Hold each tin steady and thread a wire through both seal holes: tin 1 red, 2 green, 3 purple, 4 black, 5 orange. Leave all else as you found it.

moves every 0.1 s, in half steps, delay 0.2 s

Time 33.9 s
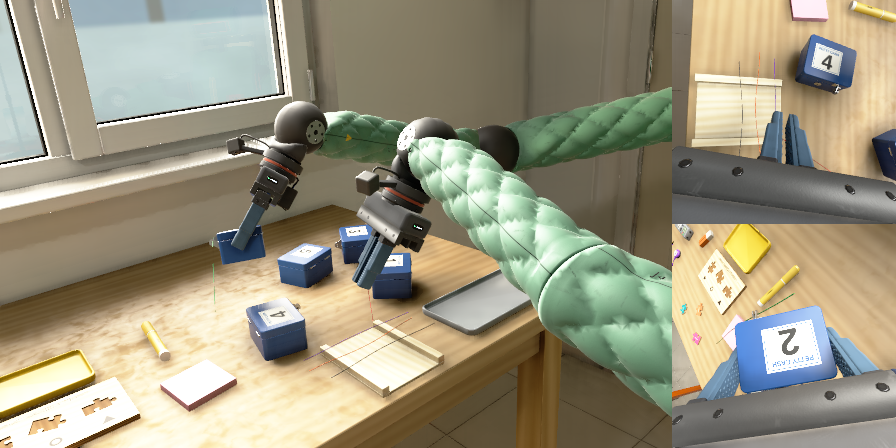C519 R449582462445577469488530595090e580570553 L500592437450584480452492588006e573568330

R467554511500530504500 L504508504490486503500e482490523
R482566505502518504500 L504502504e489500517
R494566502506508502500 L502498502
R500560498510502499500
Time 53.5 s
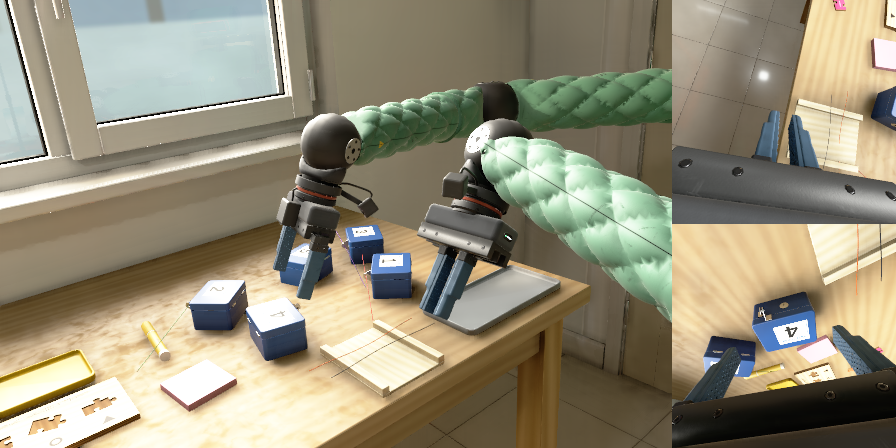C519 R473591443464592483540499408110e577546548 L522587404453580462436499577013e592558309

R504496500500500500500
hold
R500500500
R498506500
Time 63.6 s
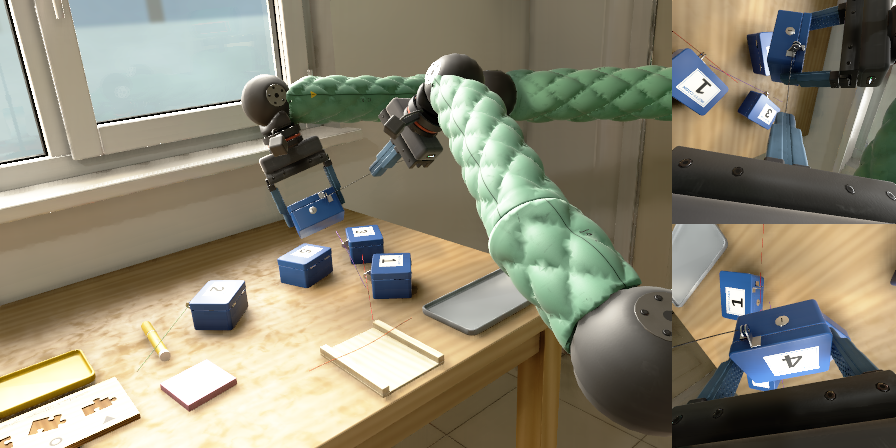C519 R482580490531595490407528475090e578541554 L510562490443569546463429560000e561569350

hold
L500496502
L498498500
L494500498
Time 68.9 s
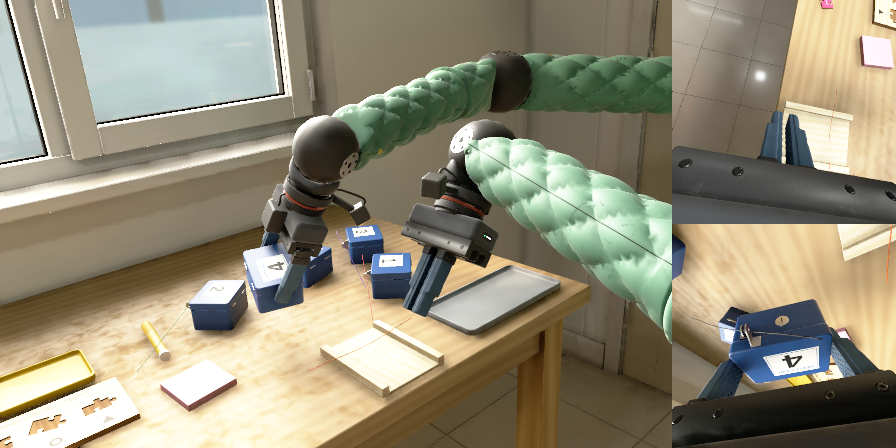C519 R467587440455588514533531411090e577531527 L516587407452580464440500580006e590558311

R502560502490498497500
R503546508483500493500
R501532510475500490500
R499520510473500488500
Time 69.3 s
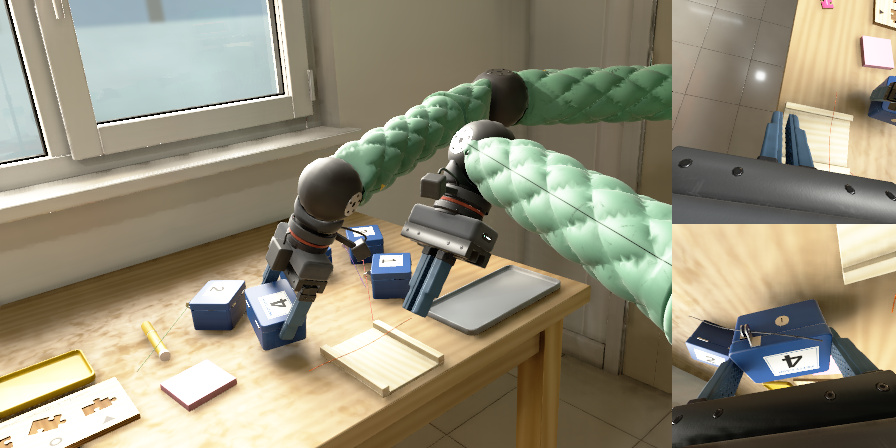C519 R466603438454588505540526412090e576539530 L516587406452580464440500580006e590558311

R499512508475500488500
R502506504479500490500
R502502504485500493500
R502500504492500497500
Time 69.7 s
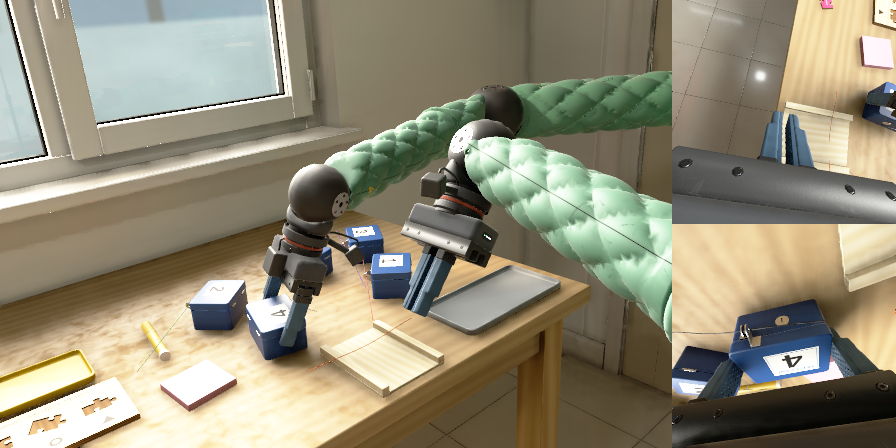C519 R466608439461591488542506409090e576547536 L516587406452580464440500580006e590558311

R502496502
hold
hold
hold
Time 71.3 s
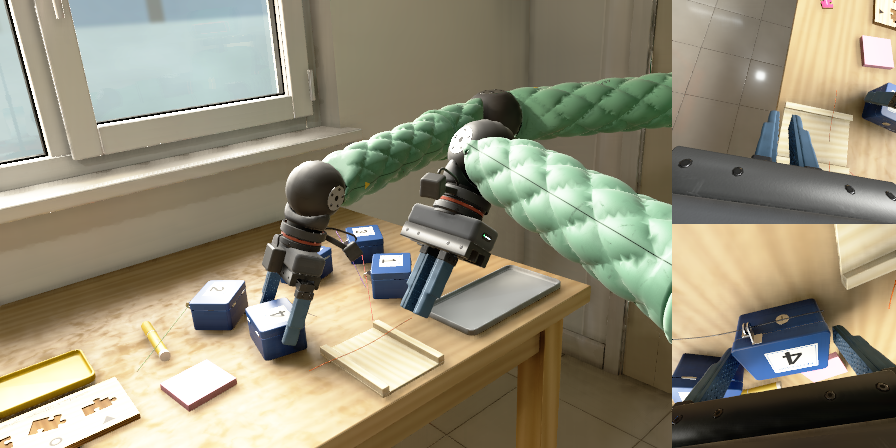C519 R466607440464592483542500409110e576550539 L516587406452580464440500580013e590558311

R522452520494522496500
R518458523490534495500
R512472527485546491500
R508482529483554491500
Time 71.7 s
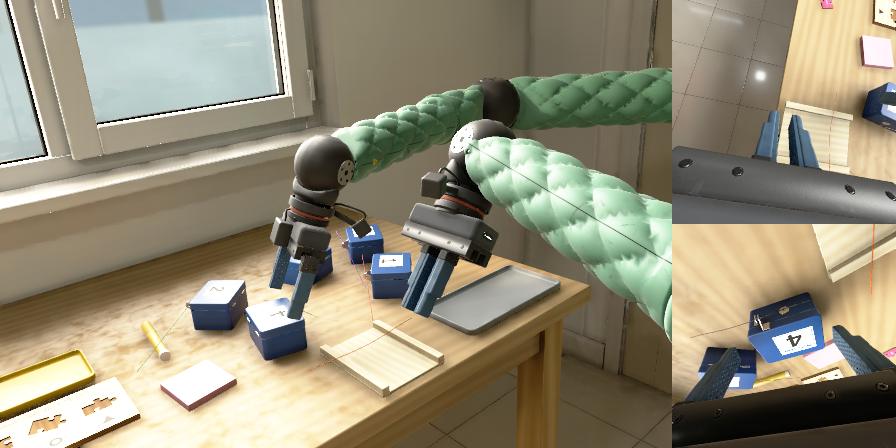C519 R470597443463592485530496405110e577544545 L516587406452580464440500580013e590558311

R506486530483558491500e500512500
R506488528483558491500e500518498 L500496506
R506490530483560491500e500516498 L495496514
R506490532483558491500e502508502 L488500527
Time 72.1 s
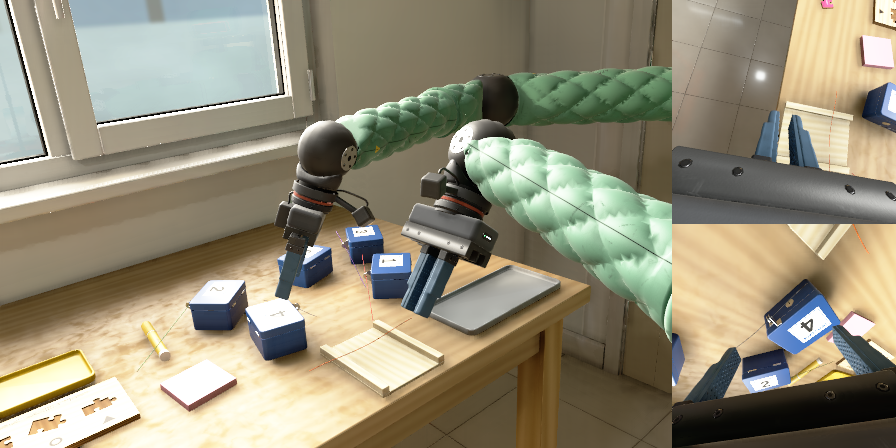C519 R471594448463592488496485401110e577542549 L516587406452580464440500580013e590558311

R506488532483560493500e502506502 L481506544
R506488530484560495500 L472512556
R506488528484560495500 L465518569
R508490531482560495500 L467526571
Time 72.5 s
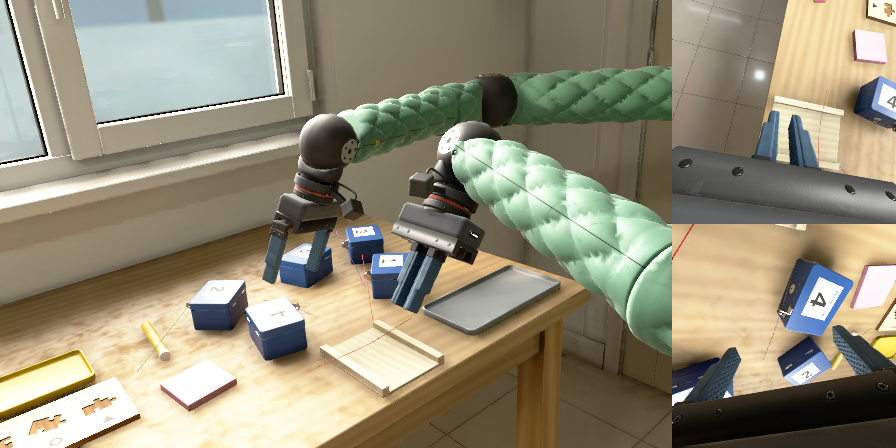C519 R472593455464593492453475415110e578543553 L513588412452580464440500580013e585559316

R506492530482560495500 L473528560
R506492530484560497500 L480524546
R508490527484560497500 L486518531
R508490529484560499500 L493510519
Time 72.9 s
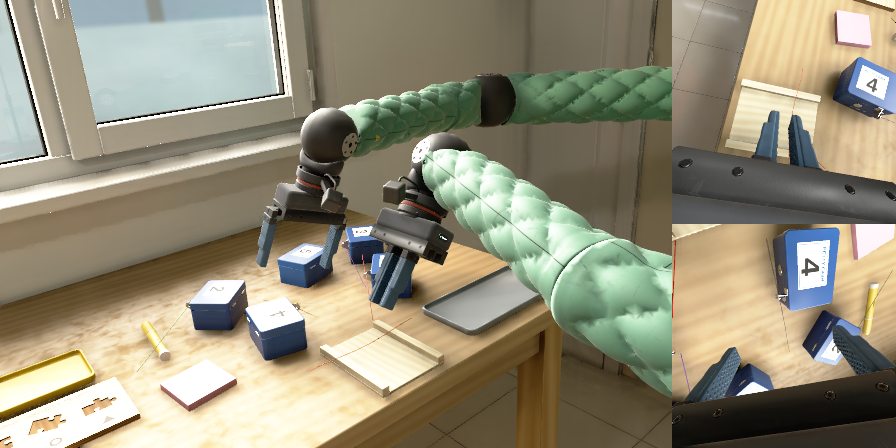C519 R473591461465594496421468448110e579543557 L506594425452580464439500580013e575563328

R508492529484560499500
R506492530484562499500
R506494530484560499500
R506494532484560501500
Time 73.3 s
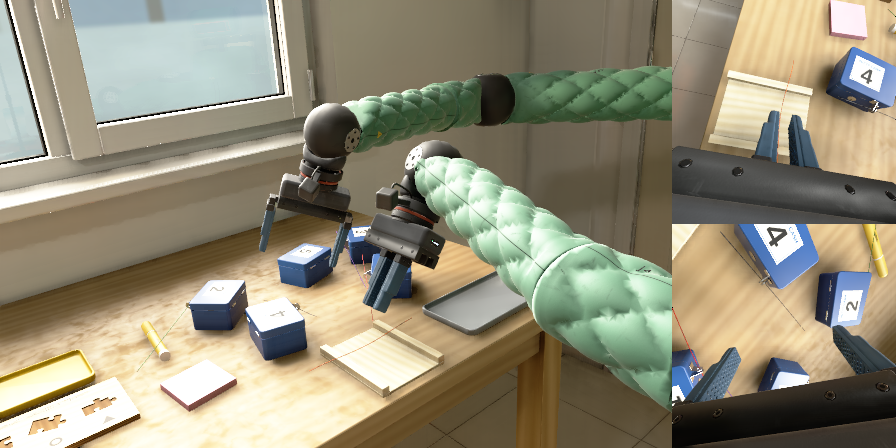C519 R474590467465594501406465497110e580543560 L504597430452580464440500580013e572565332

R506496532484560501500 L502498502
R506494530484562501500
R506496528484560503500
R506496530484560505500
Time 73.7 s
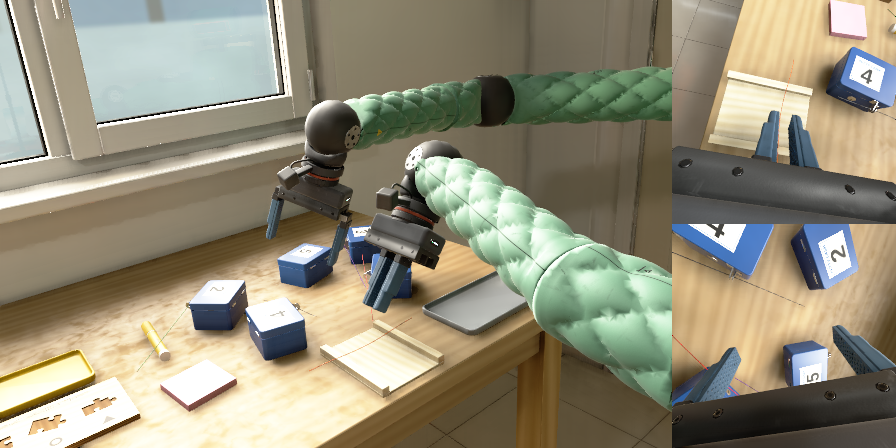C519 R475590474466594505416467542110e580544564 L504597430452580464440500580013e572565332

R506496532484560505500
R506496530484560503500
R506498530484560505500
R506500530487560507500
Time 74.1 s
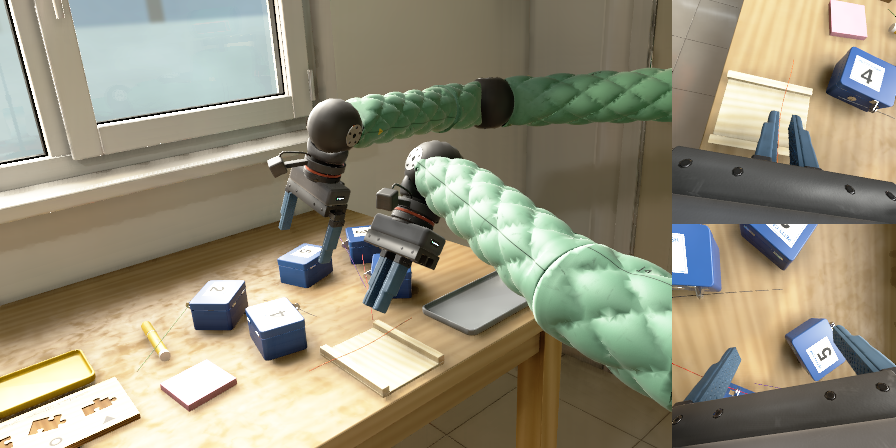C519 R476590480466594509444472578110e581546567 L504597430452580464440500580013e572565332

R506498530487560507500e500528498 Le496506506
R506498530485562507500
R506500532485562507500
R506500532485560509500
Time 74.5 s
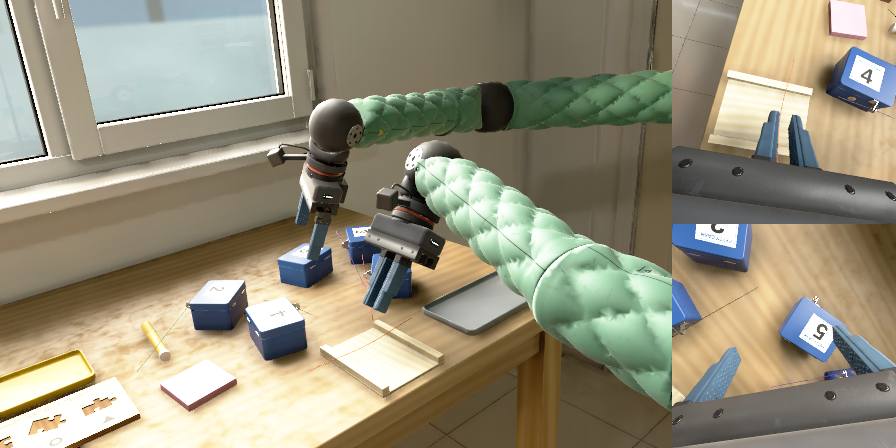C519 R477590486467593514485480597110e582549570 L504597430452580464440500580013e572565332

R508498529485558509500
R508498527487556509500
R506498524489550509500
R504500520491540509500
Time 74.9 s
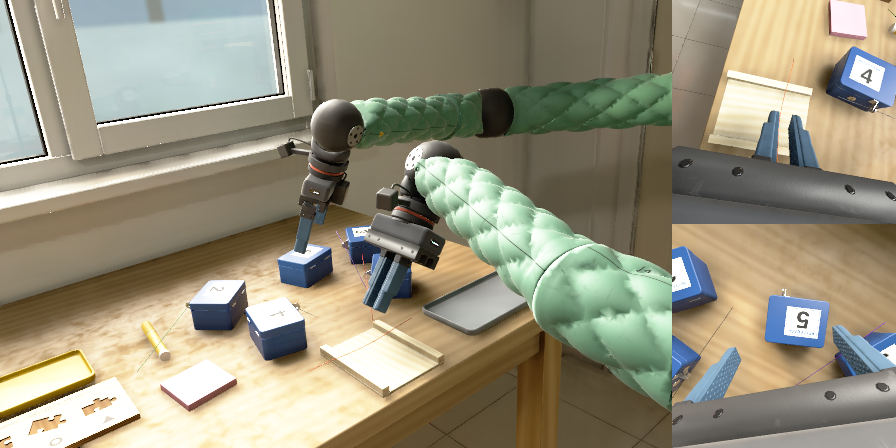C519 R478590492468593517529492595110e583552573 L504597430452580464440500580013e572565332

R503498514494528506500
R505498510496516502500
R504496504498506500500
hold
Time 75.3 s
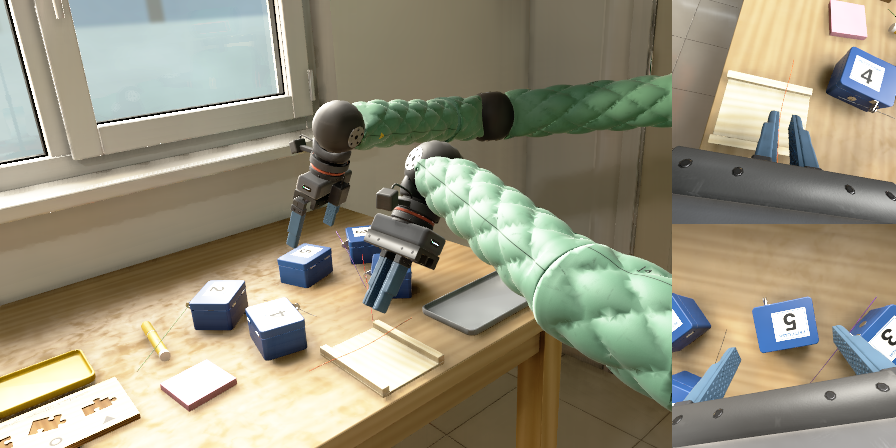C519 R478591496468593521553500584110e584555574 L504597430452580464440500580013e572565332

hold
R502498502
R500500502 L500498500
R498506504 L498504498
R496516506 L496516494500502500500
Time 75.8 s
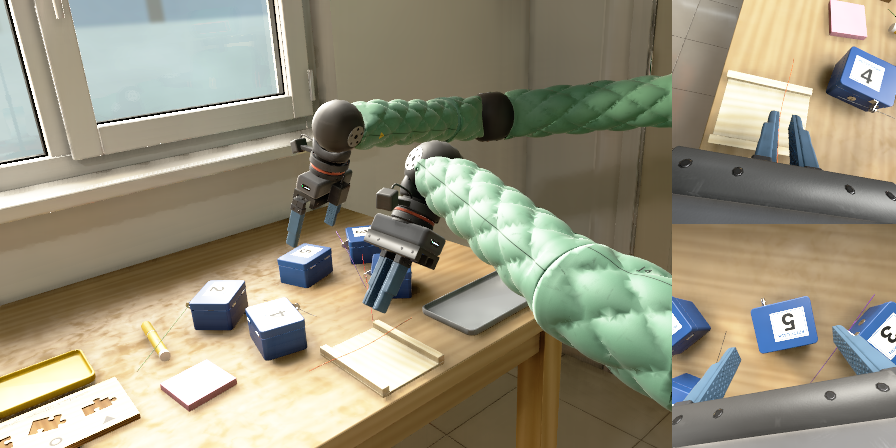C519 R478591496469593520555500584110e584555575 L504597430452580464440500580013e572565332

R493528509 L493526490500504500500
R487540509 L491536489
R485546511 L489540489500504500500
R485548513 L489540489
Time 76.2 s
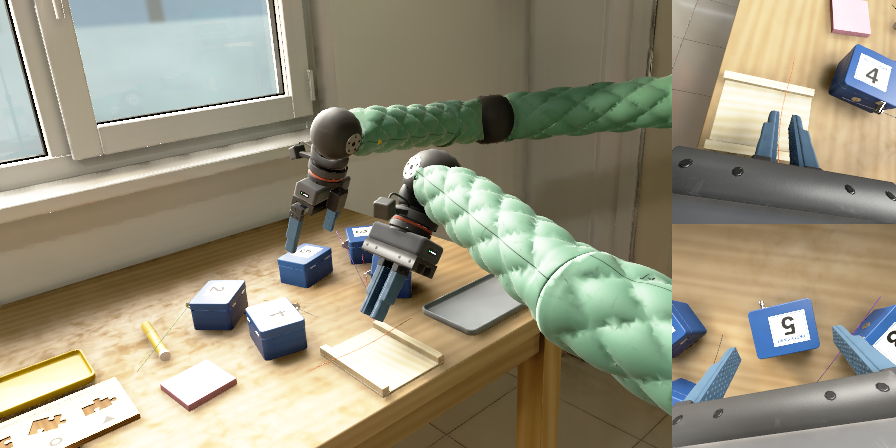C519 R477595497469593521555500584110e584557574 L503601428452580465441500581013e573566331

R487540511 L489530493
R490530507 L494520496e498506504
R496518506 L498510498
R500508504
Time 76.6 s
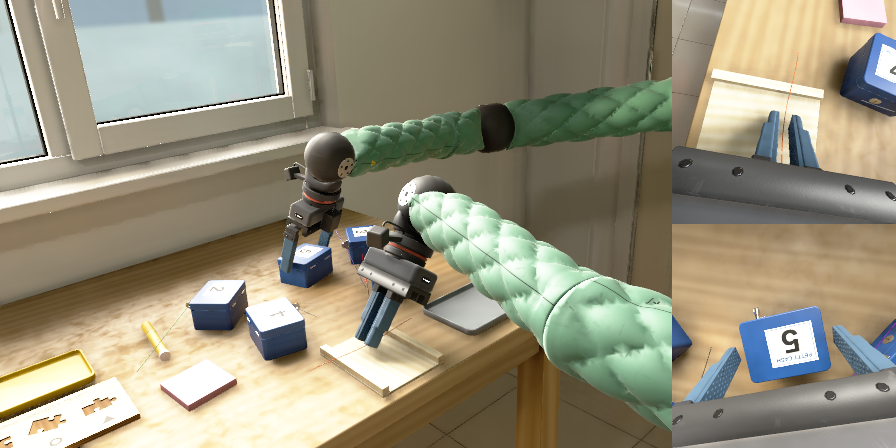C519 R473605499469593520555500584110e584562574 L500610426451580465442500582013e575569329

L502498500
hold
hold
R502496500500500500460 L502498500500500500487
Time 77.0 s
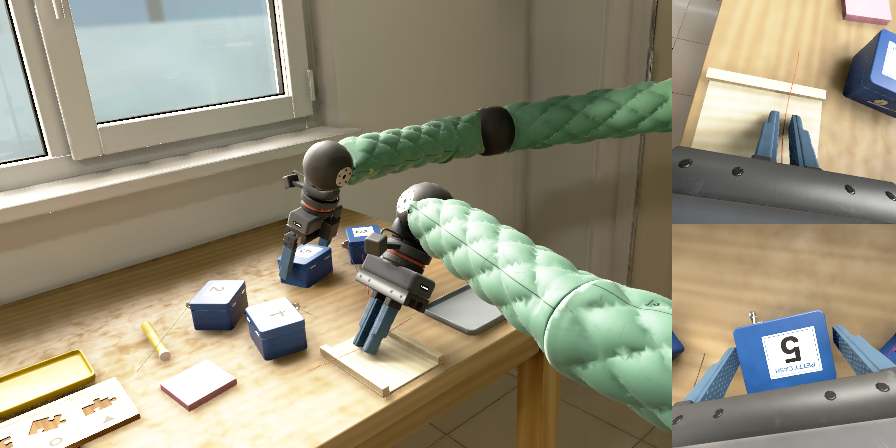C519 R472608500469593520554500584110e584563573 L499612426451580465442500582013e575569329

R502496500500500500460
R502496502500500500460
R502498502500500500460
R502498502500500500490
R502498502500500500490
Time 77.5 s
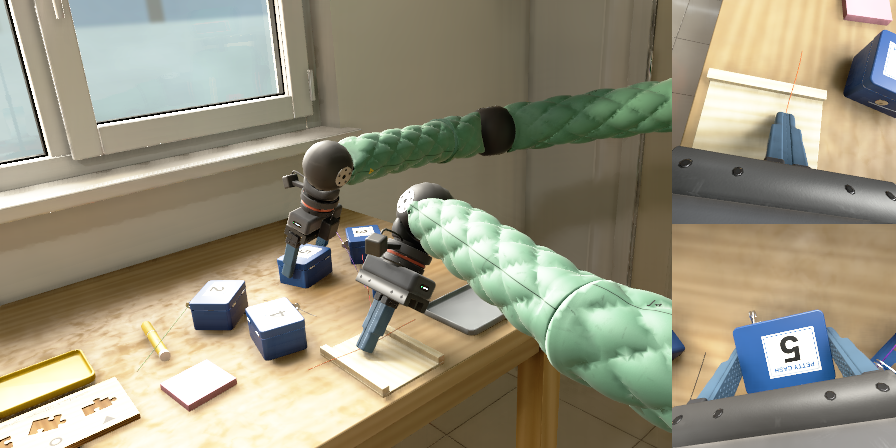C519 R472608500469593521554500584089e584563573 L499612426451580466442500582000e575569329

R502494502500500500490 L500494502
R502484502 L500484502
R502468502 L502470502500502500500
R504448500 L506452504502504498500
R508436495498494500500 L508440505506510494500
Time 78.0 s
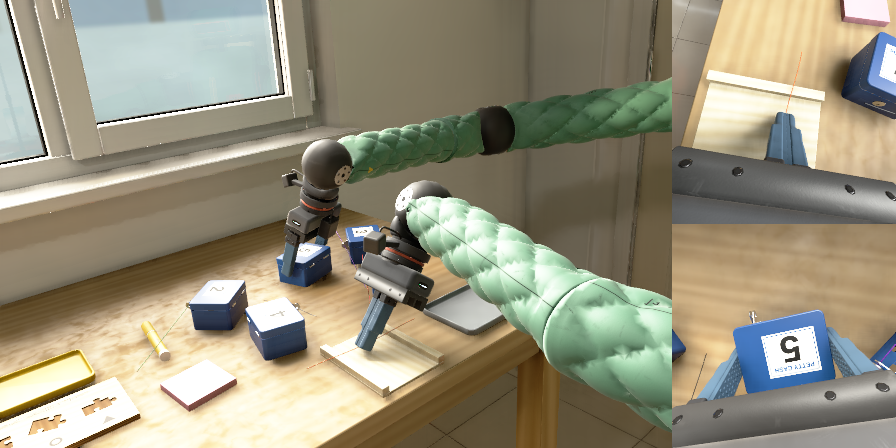C519 R472607500469593521554500584090e584562573 L499610426451580466442500582000e575569329

R509432491496486500500 L509432509509518487500
R513438485494476500500 L511430515513528481500
R518450477492464499500 L514432521516538475500
R524460470490454499500 L518438523520542472500
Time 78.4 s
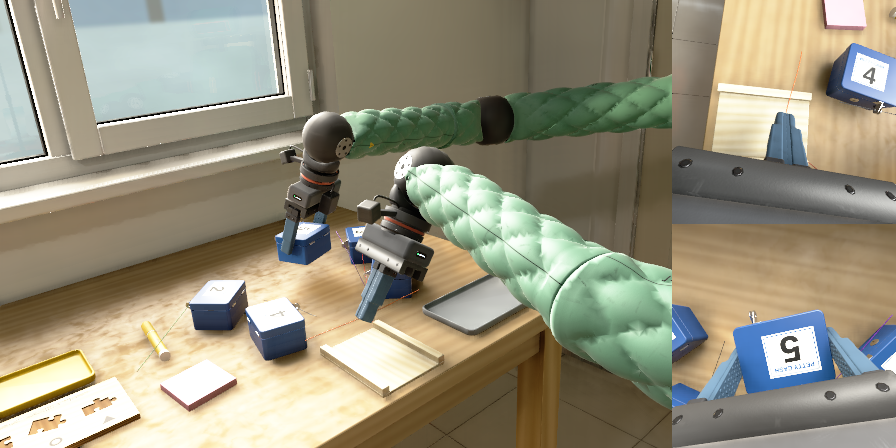C519 R473594498467593517548501588090e584557574 L500598427454585474451500587000e576565327

R527464464486448501500 L520436523524546474500
R529470462484444501500 L520438523528548476500e515484481
R531472461484442503500 L520440523529550480500e513492485
R533472461484442503500 L518440523531550484500e509500491
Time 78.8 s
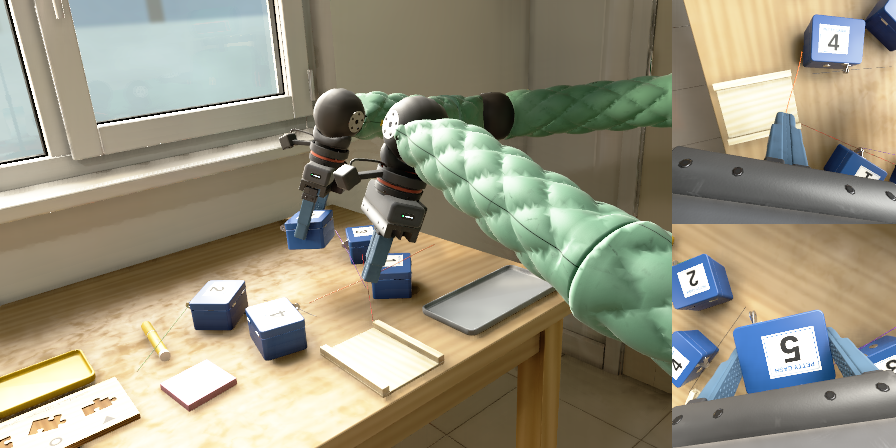C519 R477587492465594500521507598090e586556580 L503586431465594497476494597000e579560323

R531470461484442505500 L518442523533548487500
R533472459482442505500 L520444523535548489500
R533472459483442507500 L520446523536546493500
R531474463483446507500 L516448525536544495500
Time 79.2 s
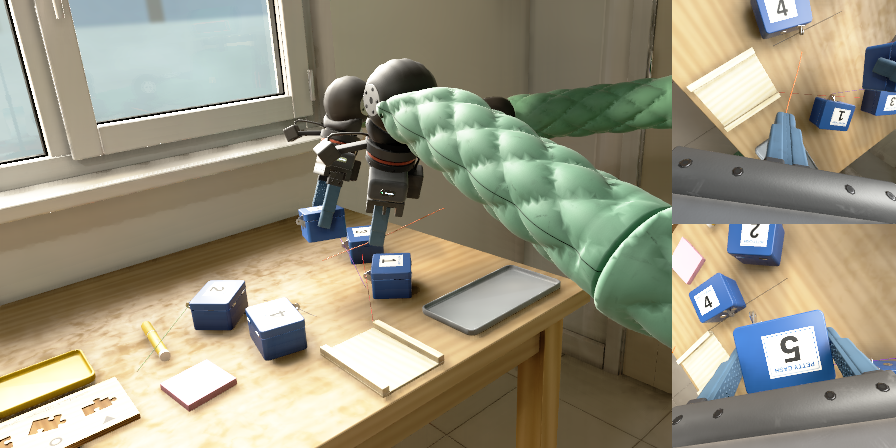C519 R483582484468592475478518596090e588559585 L507574436482594528510474596000e582558319

R528476470485454507500 L510456527534538497500
R522480478489464507500 L500468528526530500500
R517486485492474505500 L490480531518522501500
R509490491494486502500 L486492531512514501500
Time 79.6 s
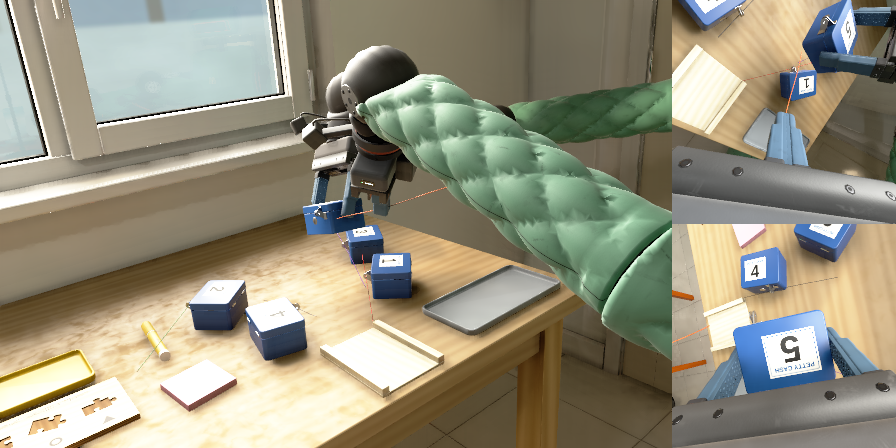C519 R490577475478585453440526575090e589565586 L510563441500583556539448576000e583561318

R506492496496494502500 L484498527
L485502519
L493500513
L498498506
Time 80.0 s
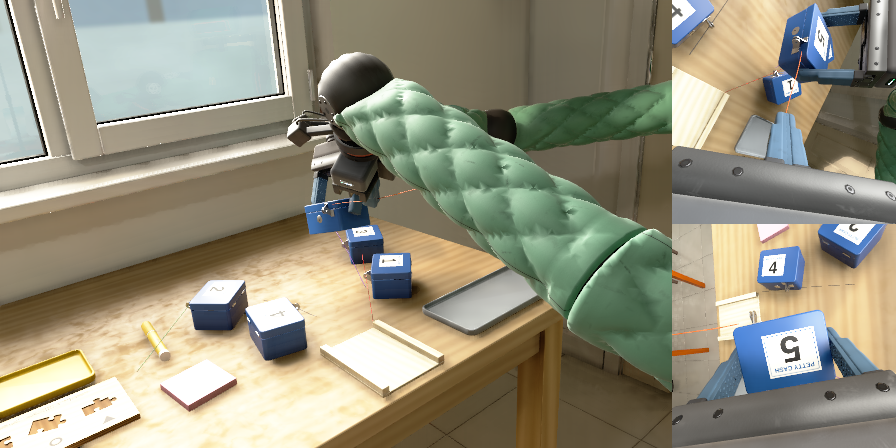C519 R491576473481583448432527568090e589567585 L506562447505579562546443568000e580563322

hold
hold
L500502498
L498506496
L498504496
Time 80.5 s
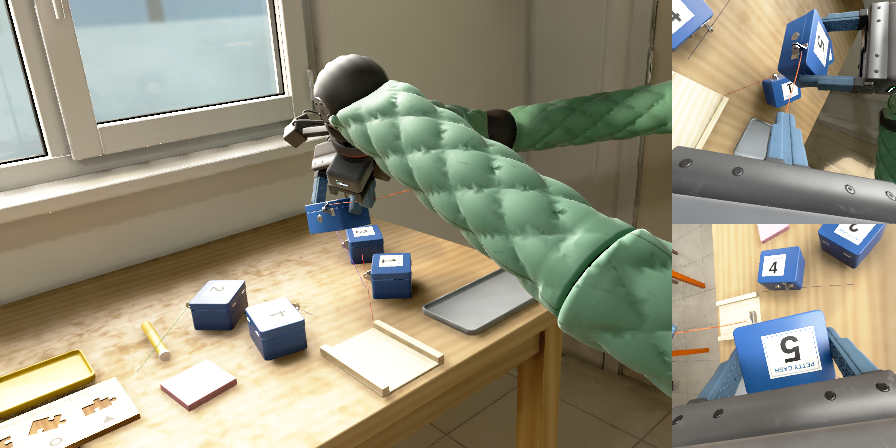C519 R491575473481583448432527568090e590567585 L505563448505579562546443568000e578564324

L500500498
L502498500
L502498502
L498498504
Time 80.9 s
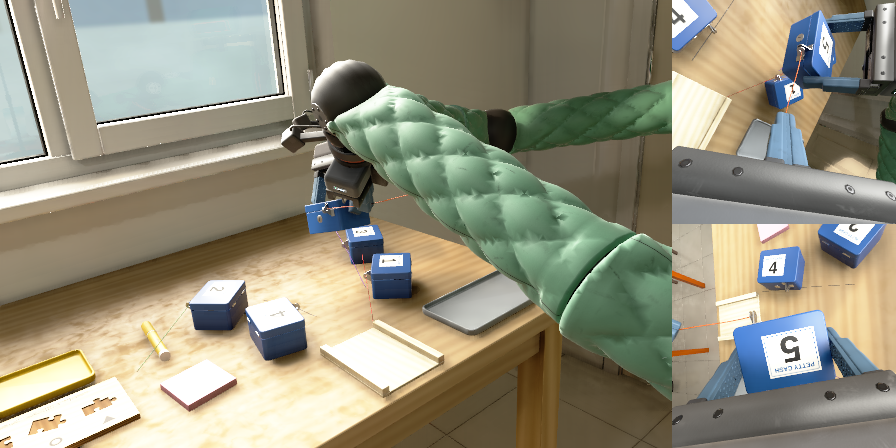C519 R491576473481583448432527568090e590567585 L504564447505579562546443568000e579564323

L496500506
L495500510
L493500513502500500500
L489506513506502506500
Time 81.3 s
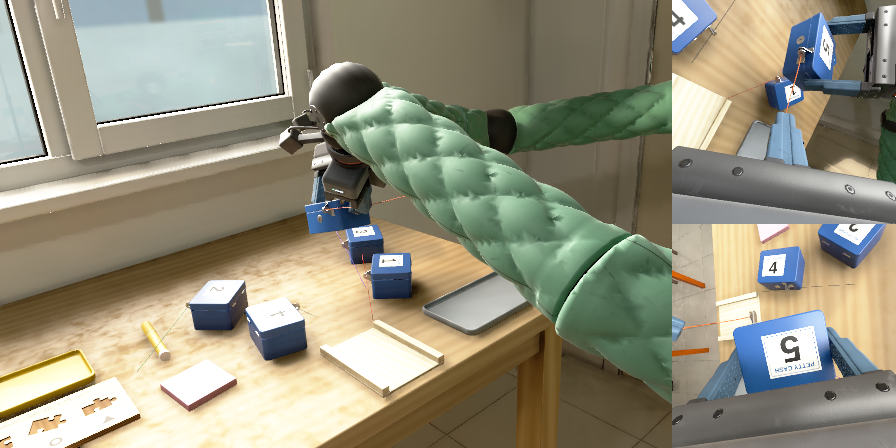C519 R491576473481583448432527568090e590567585 L503565448505579562546443568000e578565324

L489512515513502513500
L485516517517502517500
L482516521520504519500
L480514524520504521500
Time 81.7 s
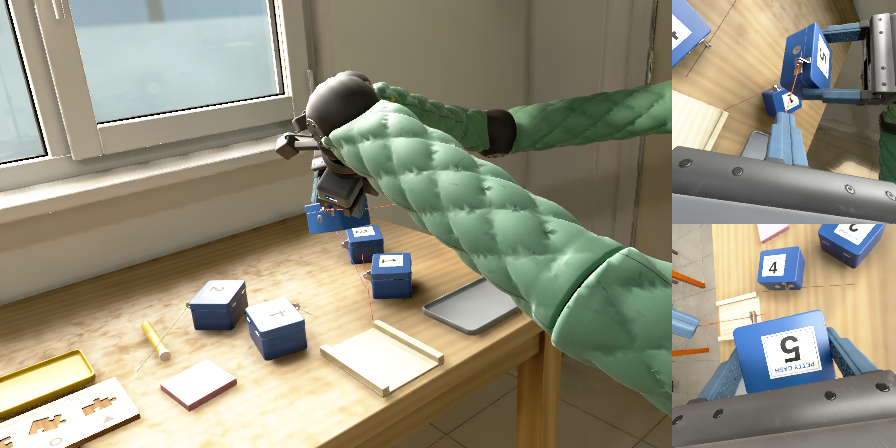C519 R491576473481583448432527568090e589567585 L500567450502574567550442564000e578567325

L480512526522502520500
L482508525522502520500e502532506
L484502523520504519500
L485498519517504517500
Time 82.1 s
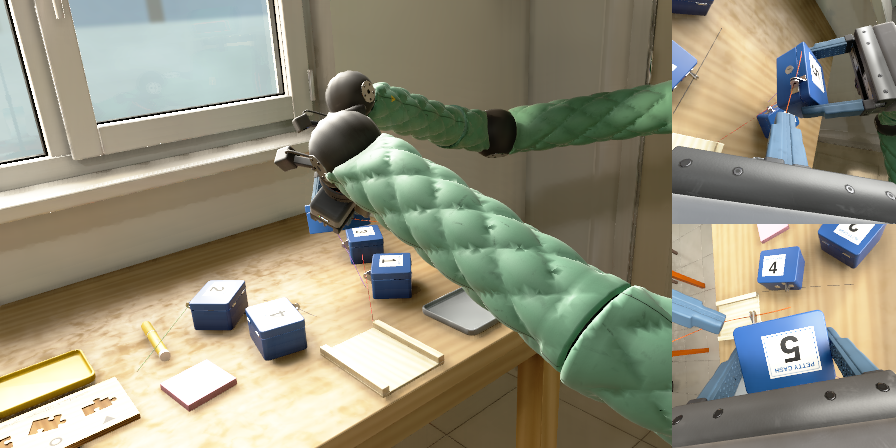C519 R491576473481583448432527568090e590567585 L496571455494563577560440554000e580573324

L489498517513502511500
L497498510506500506500
hold
hold
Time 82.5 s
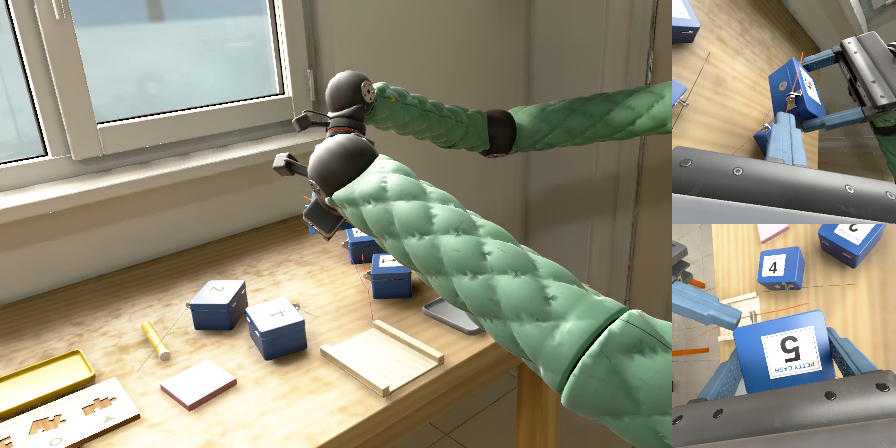C519 R491576473481583448432527568090e589567585 L492572459490554584567441546000e581578324

L502494502500500502510
L502496502500500502508
L502496502500500500500
hold
hold
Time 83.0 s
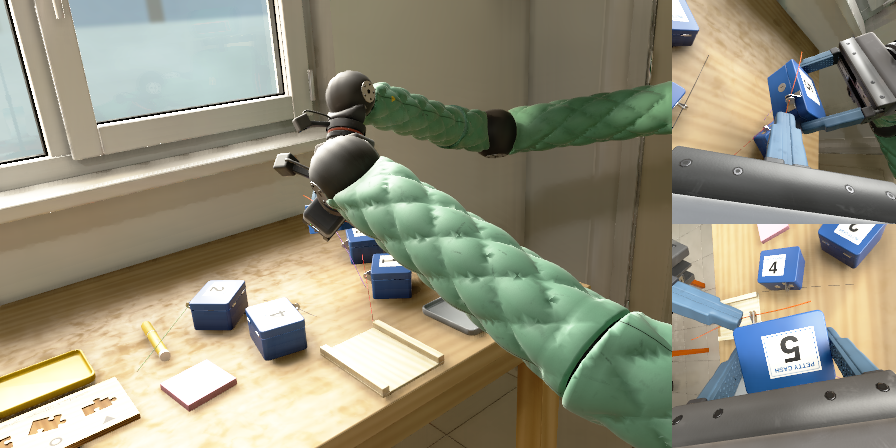C519 R491575473481583448432527568090e589567585 L492572459489553584567442546000e581578324

hold
L504496500
L504492494
L505484484
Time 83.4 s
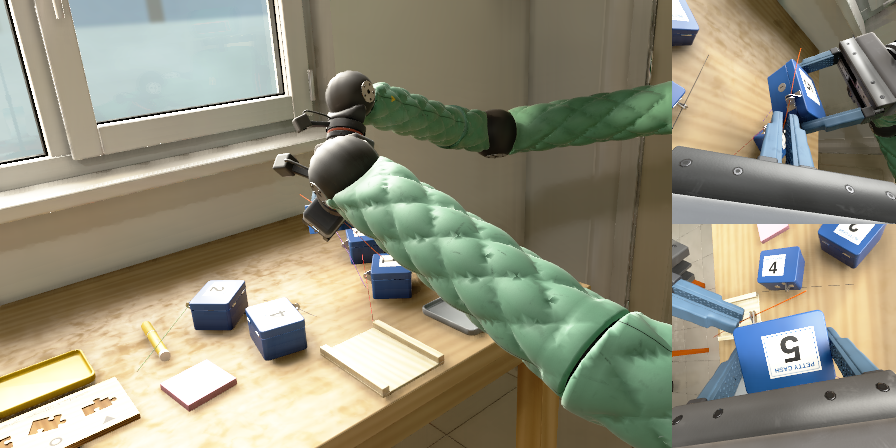C519 R491576473481583448432527568090e589567585 L492572459489553584567442546006e581578325

L509476467494498500500
L514468451488494501500
R500496506500506500500 L519462432478490500500
R497498512500516498500 L526460422468484499500
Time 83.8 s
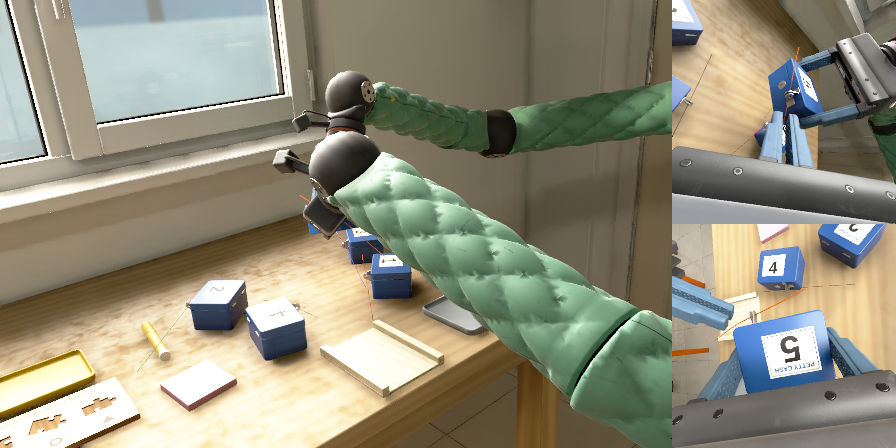C519 R491576473481583448432527568090e589567585 L493569455489554583567442547006e583576322

R490500521502530498500 L529462413456478501500
R486504529502540496500 L533470411450474504500
R481506536500552496500 L533478407448470504500
R479508540500560496500 L533486407448470506500
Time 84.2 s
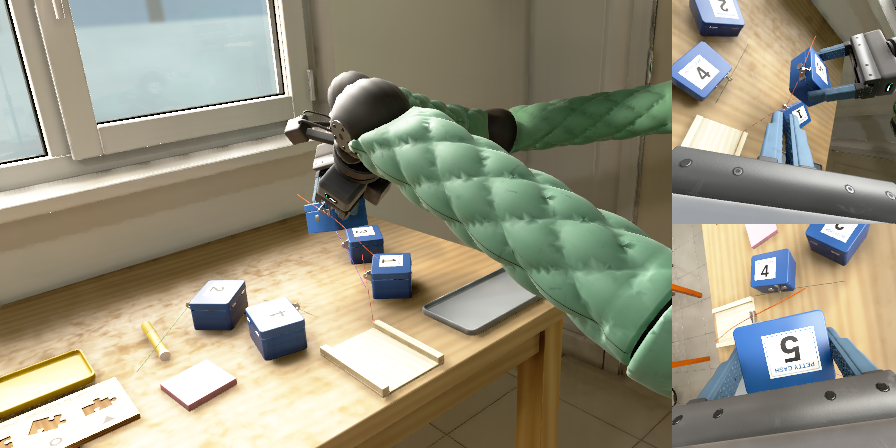C519 R490576475476584451441528576090e590566587 L498562439480571567561455565006e588565314

R477506540502562496500e498498496 L530490419454474506500
R477508542502564494500 L527494430460476505500
R479508542500564494500 L520496450470482504500
R479508542498562496500 L514498469480488504500
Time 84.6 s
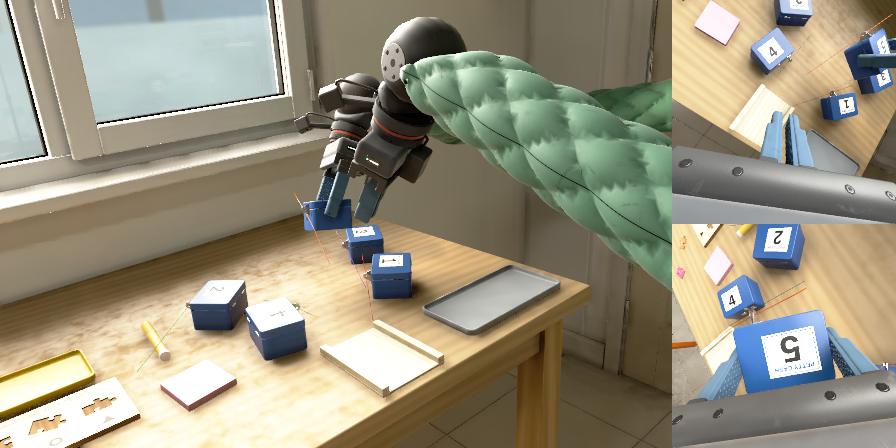C519 R485578483461585464478529593090e592565590 L504559420466588533546485588006e594556308

R479508542498564496500 L507498485490494503500
R479508540498564496500
R481508540498562496500
R483512537496558496500
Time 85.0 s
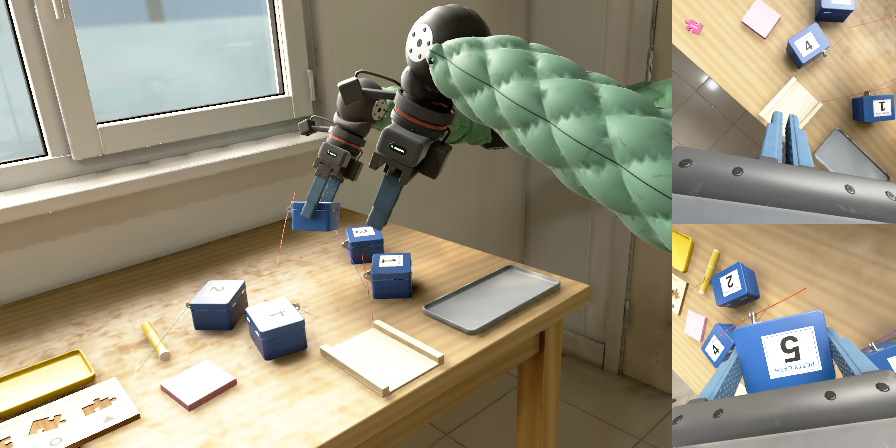C519 R480581492452586484524530592090e591563590 L506559412461590516537500593006e595553306

R484526531496550496500
R490540525498540498500
R493558517500526498500
R499568508502514498500
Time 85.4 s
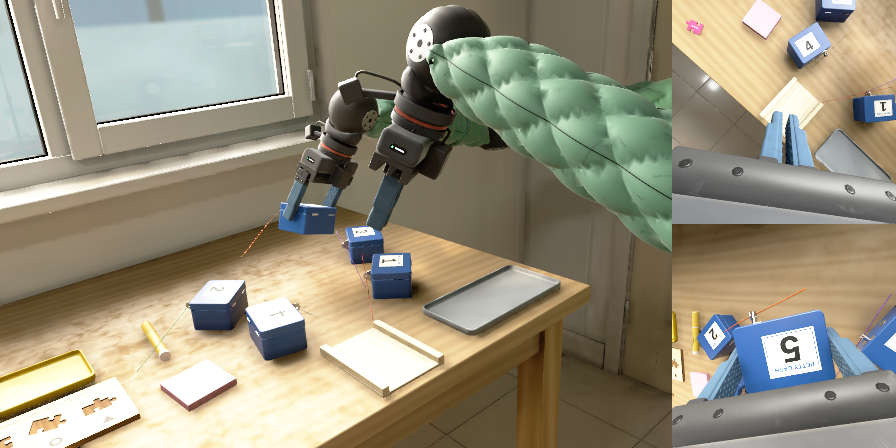C519 R476585499452588502560531574090e589563586 L506559412460590516537500593006e595553306

R500566502506506494500
R500554498509500491500
R498542496515498485500
R498528496519500480500
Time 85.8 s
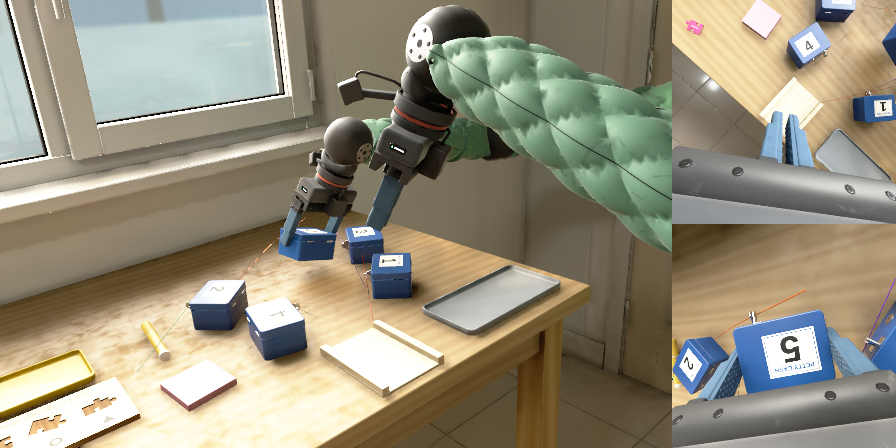C519 R474599501455589510570528565090e589569583 L506559412461591516537500593006e595553306

R498514494518500479500
R500506496517500483500
R500504498513500487500
R502502500509500491500
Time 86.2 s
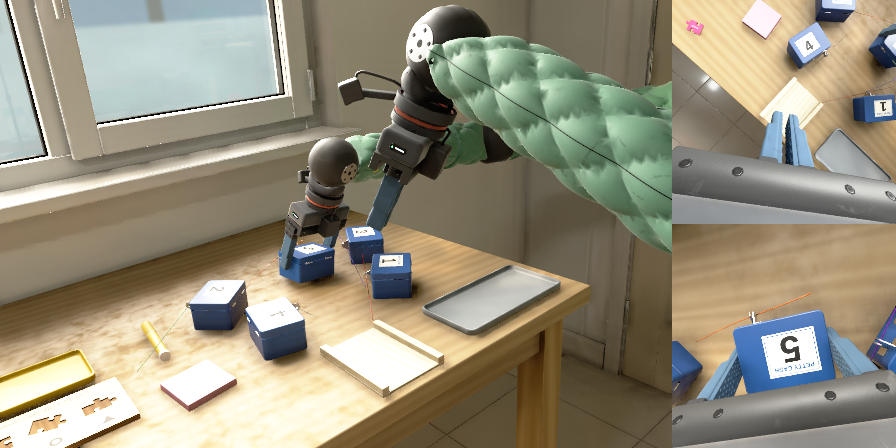C519 R473607500468592521573510568090e585567574 L506559412461590516537500593006e595553306

hold
hold
R502496502500500500500
hold
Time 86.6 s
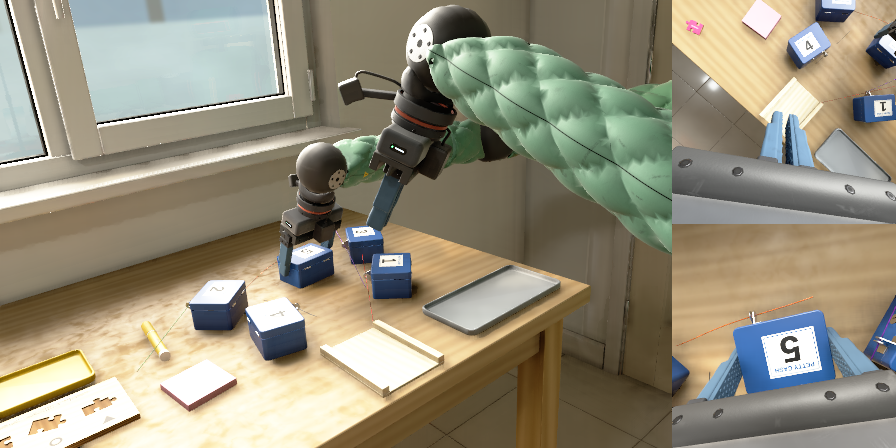C519 R473608500474593527573500568090e583565568 L506559412461590516537500593006e595553307

R502496500
hold
R502498500500500500520
hold
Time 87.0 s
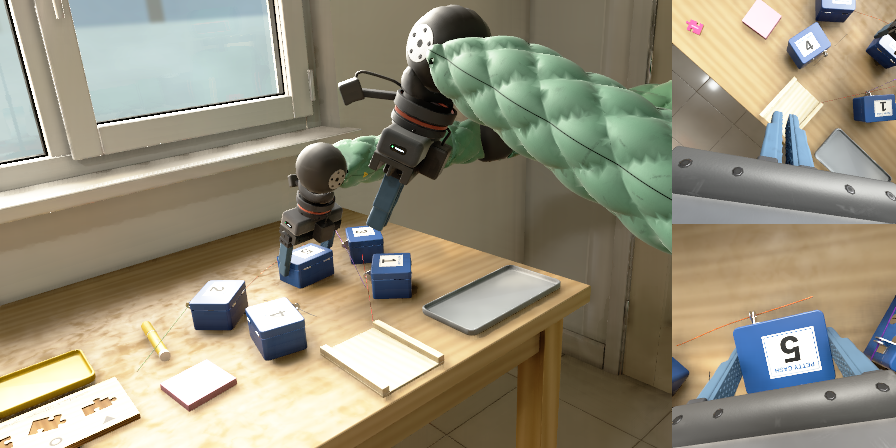C519 R473608500474593527573500568090e583565568 L506559412461590516537500593006e595553306

hold
R502496502
R502494502
R506486500
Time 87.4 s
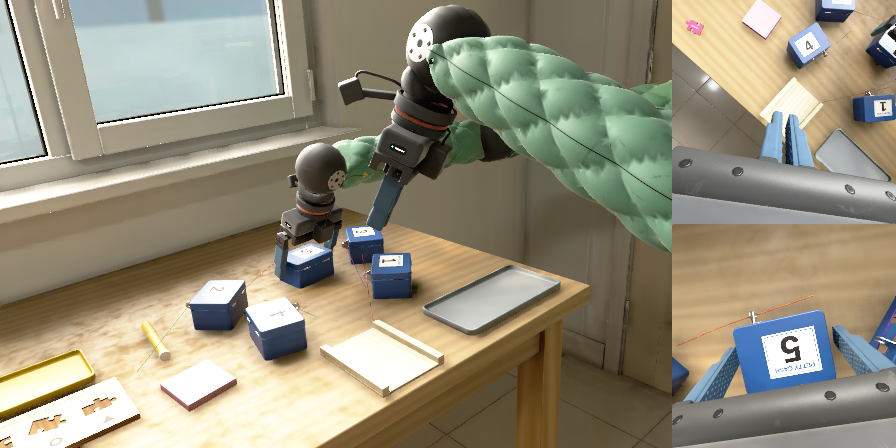C519 R473608500475593528573500568110e583565568 L506559412461590516537500593006e595553306

R508478495
R513462491
R521448486
R531436486
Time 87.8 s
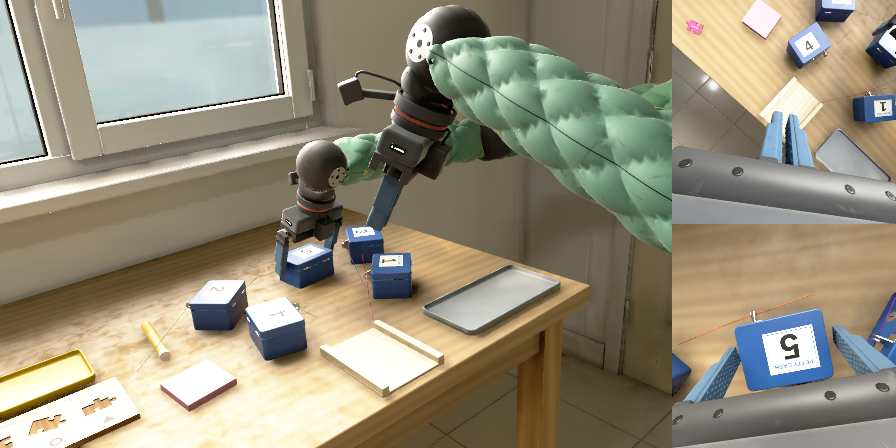C519 R473606499475593528573500568110e583564568 L506559412461590516537500593006e595553306

R541430485
R551430486
R557434489
R556446492e503470514
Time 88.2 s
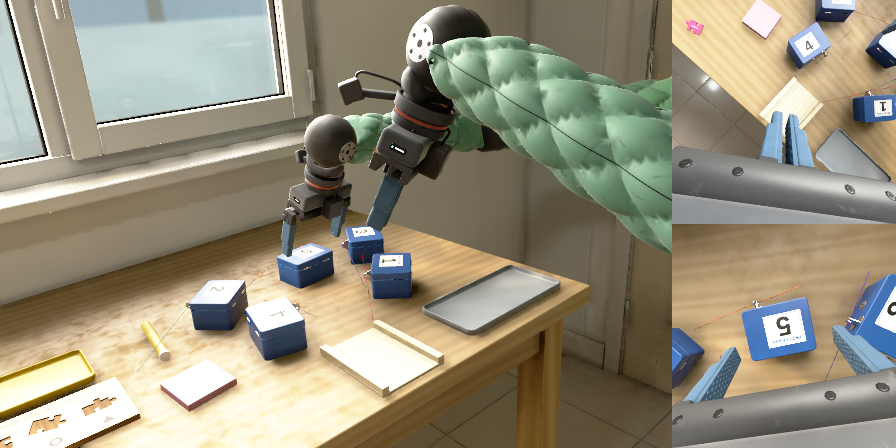C519 R478596497474593528573500568110e583559570 L506559412461590516537500593006e595553306

R548456492e501456510
R536468495e500458504 Le494502504
R524478498e500470502
R514488501
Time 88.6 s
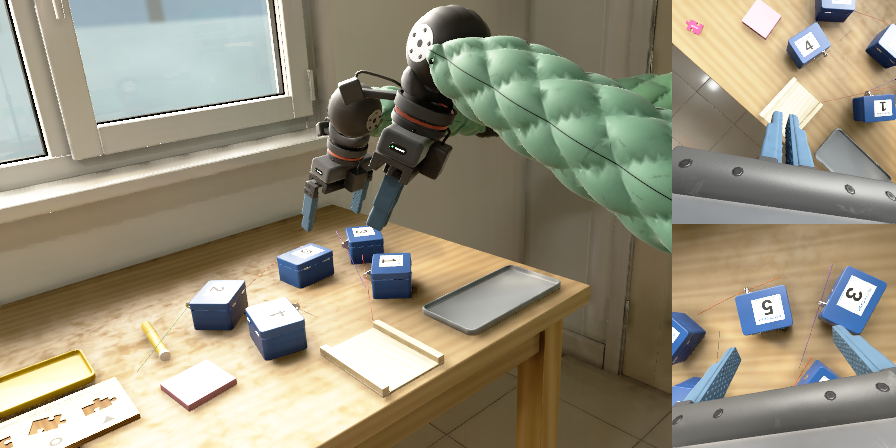C519 R490583494474593528573500568110e584551575 L506559412461590516537500593006e595554307

hold
hold
hold
hold
